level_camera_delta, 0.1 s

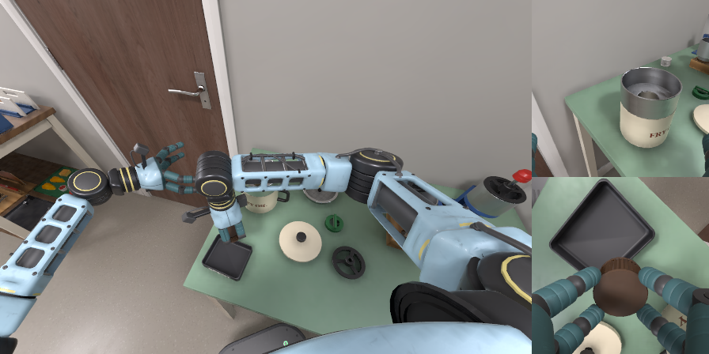R -93 513 258, 1 100 0, -39 0 92, 30, tips 19 -23 130, 19 23 130, -19 22 130, -19 -22 130. L -201 416 397, 81 25 54, 56 -1 -83, 112, tips 19 80 122, 19 -79 122, -19 -80 122, -19 80 122. Base. Head -19 49. Camera 635, 0 76 65, 100 0 0

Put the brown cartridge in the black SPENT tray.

R486545465499476501485t500507499i500490497m500490497r500510497 Lt500500500i500501500m500501500r500500500 B500500500
